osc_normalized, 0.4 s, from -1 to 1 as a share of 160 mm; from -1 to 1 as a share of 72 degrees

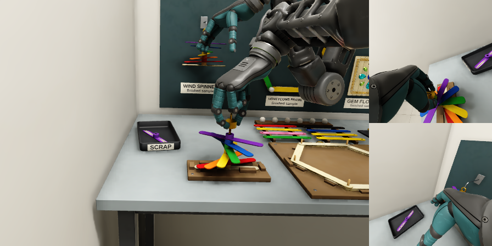R 466 -158 268, 29 26 -92, 67 -74 0, 96, tips 15 -12 123, 21 106 124, 4 106 125, -13 107 122. L 454 73 125, -1 0 -100, -90 -43 1, 18, tips 15 -29 124, 23 -62 125, 6 -63 125, -10 -43 55. Camera 571 639 300, -3 -95 -31, -100 2 3

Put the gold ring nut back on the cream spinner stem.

[0.000, 0.000, 0.000, 0.000, 0.000, 0.000, -1.00, 0.000, 0.000, 0.000, 0.000, 0.000, 0.000, 0.000, 0.000, 0.000, 0.000, 0.000, 0.000, -0.002, -0.002, -0.040, 0.000, 0.000, 0.000, 0.95, 0.000, -0.017, -0.001, 0.000, 0.000, 0.000, 0.000, 0.007, 0.000, 0.000, 0.000, 0.000]
